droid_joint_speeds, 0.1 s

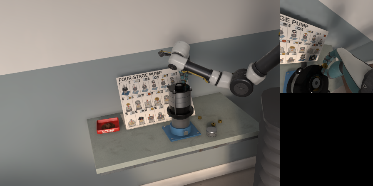R joints 33 13 79 -28 -108 77, 494 -432 281, 0 0 -100, -7 -100 0, 16, tips 14 31 125, 23 62 126, 6 61 125, -10 43 56, -22 42 51. Torso joints 446. Base. Camera 247 947 880, 31 -85 -43, -95 -30 -9

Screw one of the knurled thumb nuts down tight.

[-0.23, 0.09, 0.40, 0.21, 0.26, -0.58, 0.76, 0.002, -0.029, 0.002, -0.003, 0.026, 0.001, -0.001, 0.031, 0.002, 0.001, -0.006, 0.011, 0.000, 0.000, 0.000, 0.000, 0.000, 0.000, 0.00]
